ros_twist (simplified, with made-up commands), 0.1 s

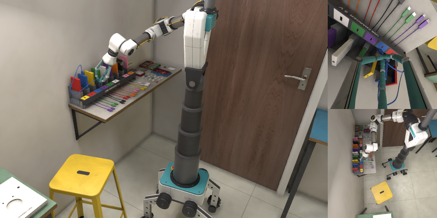R 614 -44 964, 44 6 -89, 3 100 8, 0, tips 0 -1 199, 5 4 201, -5 4 201. Base. Camera -278 1327 1737, 27 -81 -52, -94 -34 4

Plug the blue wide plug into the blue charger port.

twist: {linear: {x: -0.003, y: 0.000, z: 0.007}, angular: {x: 0.42, y: -0.16, z: -1.12}}
gripper: {position: 0.039}
thumb: {thumb_x: 0.000, thumb_y: 0.000, thumb_z: 0.000}
index: {index_x: 0.000, index_y: 0.000, index_z: 0.000}
middle: {middle_x: 0.000, middle_y: 0.000, middle_z: 0.000}
cmd_vel: {linear: {x: 0.000, y: 0.003}, angular: {z: 0.00}}
